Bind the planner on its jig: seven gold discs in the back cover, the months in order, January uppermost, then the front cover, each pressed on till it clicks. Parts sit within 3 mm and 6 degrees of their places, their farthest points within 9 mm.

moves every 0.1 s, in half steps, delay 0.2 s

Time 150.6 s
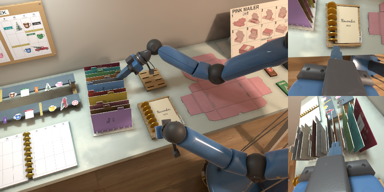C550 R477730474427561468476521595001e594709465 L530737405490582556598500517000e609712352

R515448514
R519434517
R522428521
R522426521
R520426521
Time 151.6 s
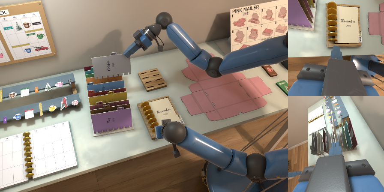C550 R487696483427561469477521595001e591704473 L529737405490582556598500517000e609712352

R534476486485522509500
R539488479482526511500
R543500470480528514500
R545508466480528514500
R550516459480528514500
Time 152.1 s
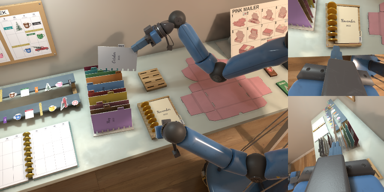C550 R497690479416550477495534594001e601714468 L529737405490582556598500517000e609712352

R553520454478528514500
R556526451478528514500
R558530451480530514500
R558536449480530514500
R560538449480528514500
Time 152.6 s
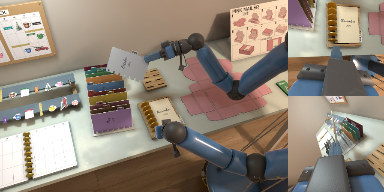C550 R512696467407535494514552584001e624728453 L529737405490582556598500517000e609712352

R562540448480528512500
R562544448480530512500
R562546448478530512500
R562546450478528512500
R560548451478526512500
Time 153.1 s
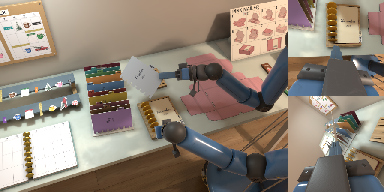C550 R529708453404525515529569566001e655732445 L530737405490582556598500517000e609712352

R559550453477526510500
R557550455476526512500
R556548458476526514500
R552548460476528514500
R546546463476528514500
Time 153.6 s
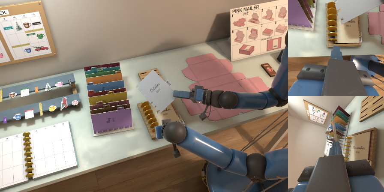C550 R545722440408520533533585542001e669730454 L530737405490582556598500517000e609712352

R541546466478528514500
R536544471480526512500
R526540477481522507500
R519536482484516503500
R508528488
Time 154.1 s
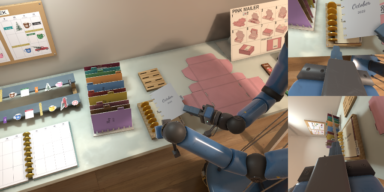C550 R556734431416518551530594516001e663730457 L529737405490582556598500517000e609712352

R499522496
hold
R498502500
hold
hold
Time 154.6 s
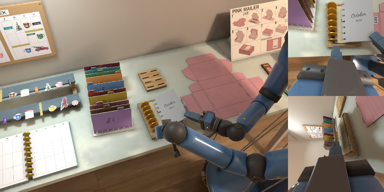C550 R557739429417520553530595512001e661731456 L530737405490582556598500517000e609712352

R493510495498502500500 L501500526
R484520489 L502502557
R478518488 L502502579
R476512492 L501504589
R478506492 L501510587
R483502493 L497516578
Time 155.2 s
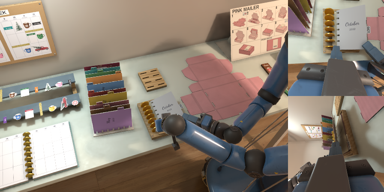C550 R553742427418520553530595511001e657732452 L530738418490582556598500517000e608709360

R489500496 L494526556
L490530536
L493520517
hold
hold
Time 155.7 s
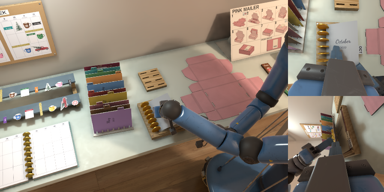C550 R550743426418520553530595511001e656732450 L528744434491582556598500517000e605704367

hold
L500512500
R500500500502500500512 L500522502
L500516502
hold
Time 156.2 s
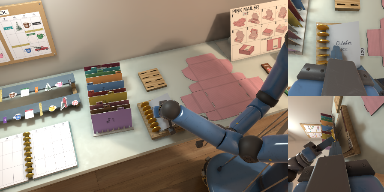C550 R550743426418520553531595511001e656732450 L528746434490582556598500517000e605705366

hold
hold
hold
R502500500 L500502500
R511508502502500502500 L502506500
R519518507 L502510500
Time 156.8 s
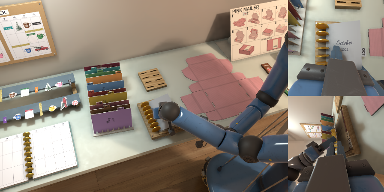C550 R550743426418520554531594511013e656732450 L528747435490582556598500517000e605705366

R528518511502500502500 L504514499
R535508512502500502500 L502518502
R539498513 L502522502
R537492516502500500500 L501522504
R523486514506494497500 L499528506
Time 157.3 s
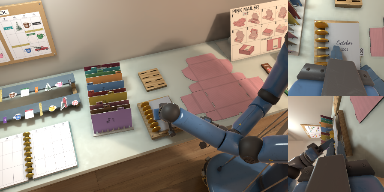C550 R557746428418518554529595513013e661731456 L529750435490582556598500517000e606705366

R502482514511486494500 L499534506
R482480513514480489500 L499536506
R468478512516476487500 L499532506
R457474510520474486500 L501510504
R451474509522472486500 L500482502
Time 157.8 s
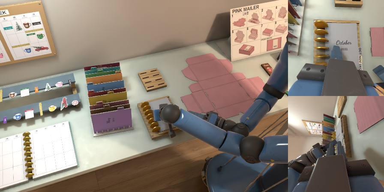C550 R560741431413518546532591526013e668729461 L529750435489582557598501517000e606705366

R448472507520470488500 L501450494
R450468503520470488500 L500428480
R449466501522472488500 L505444450
R445468500522472488500 L503468426
R441472500522470488500 L500486409
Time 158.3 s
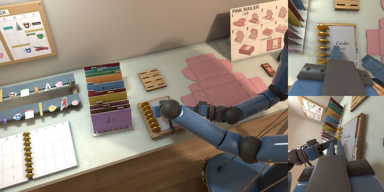C550 R546733434406522525532580551013e671729455 L529740432490582556598500517000e606706364

R440474503520470488500 L499496403
R441474502520472488500 L503498414
R445476501520472488500 L502498433
R448480503522472488500 L501498461
R448482503522470488500
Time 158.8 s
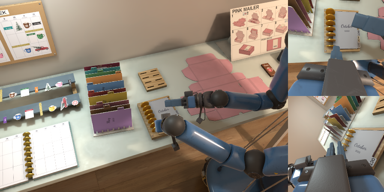C550 R530726434405530505524564573013e659732446 L529737408490582556598500518000e609712353

R448484503520470488500
R450486505520470488500
R452486504522470488500
R456488504522470488500 L502500500
R456492506522470488500
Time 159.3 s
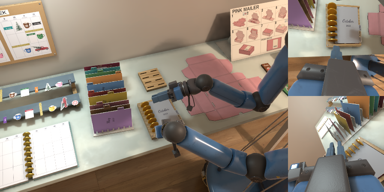C550 R516721435410541486507546589013e639731445 L529737405490582556598500517000e609712352

R459494507522472488500
R462496505520472488500
R464498504518474489500
R470500503516478489500
R476504500513482492500
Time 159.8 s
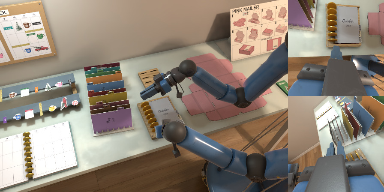C550 R504719436421555472485528595013e618726448 L530737405490582556598500517000e609712352

R481508497508490497500
R487508494
R493504495
hold
hold
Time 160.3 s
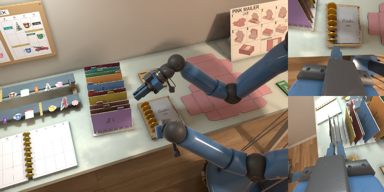C550 R499721436427561468476521595013e611723448 L530737405490582556598500517000e609712352

R489510494
R476522488
R467528486
R463530484
R465528484
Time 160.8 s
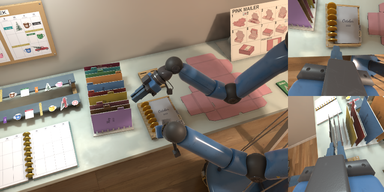C550 R495724434427561468476521595013e609722447 L530737405490582556598500517000e609712352

R473524486
R484512493
hold
hold
R502500500500500500487
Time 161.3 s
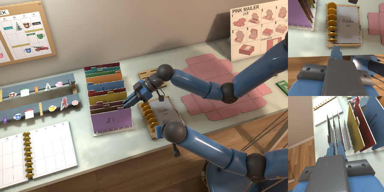C550 R487730431427561468476521595013e606720447 L530737405490582556598500517000e609712352

hold
hold
hold
hold
hold
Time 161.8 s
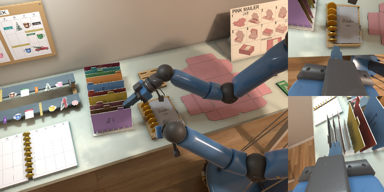C550 R488730431427561468476521595001e606721446 L530737405490582556598500517000e609712352

R505484503
R510466508
R515448514
R518434519
R520428521
R522426521
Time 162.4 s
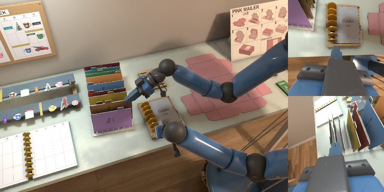C550 R491720434427561468476521595001e605720448 L530737405490582556598500517000e609712352

R522426521
R520426521
R520426519
R522430519
R525440516494508503500
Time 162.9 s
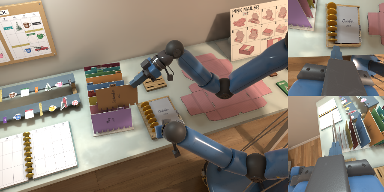C550 R496700439427561468476521595001e599716451 L530737405490582556598500517000e609712352

R529454513489516506500
R532470509485520509500
R535484504482524511500
R539496501480528514500
R542504499480530514500
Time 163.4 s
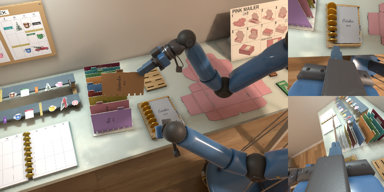C550 R505689443419553474489530595001e603719451 L530737405490582556598500517000e609712352

R544514494480530514500
R546522494480530514500
R549528491480530514500
R551532491482530513500
R551538491482530513500
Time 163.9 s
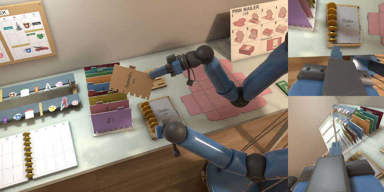C550 R517693441408538490511548587001e626729445 L530737405490582556598500517000e609712352

R551542489480530514500
R553546489480530512500
R555548488482530511500
R552550487482530513500
R552552487480530514500
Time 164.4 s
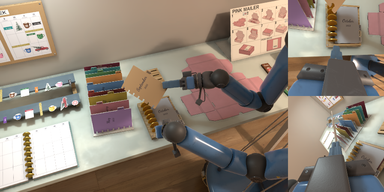C550 R532705439405527512527564572001e654732445 L530737405490582556598500517000e609712352

R551552487480530512500
R551550487480530512500
R549550487478530514500
R544550486478528514500
R540548487476528514500
